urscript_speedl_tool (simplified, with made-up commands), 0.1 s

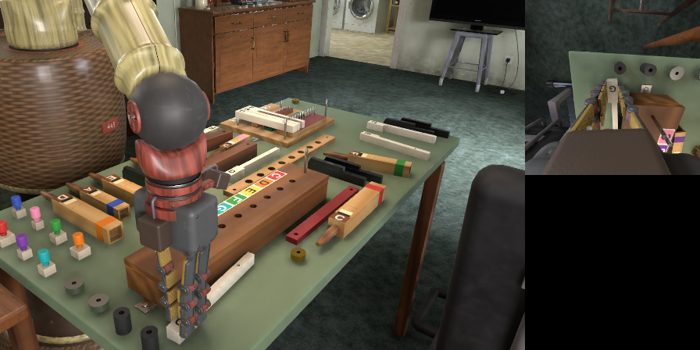R -94 432 459, 0 100 -1, -86 1 51, 22. Base. Camera 468, 1 44 90, 100 -3 0

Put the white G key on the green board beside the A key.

speedl(in_tool([0.004, 0.002, -0.036, -0.02, -0.01, 0.00]), a=5)
rq_move(227)
set_base([0.000, 0.000, 0.00])
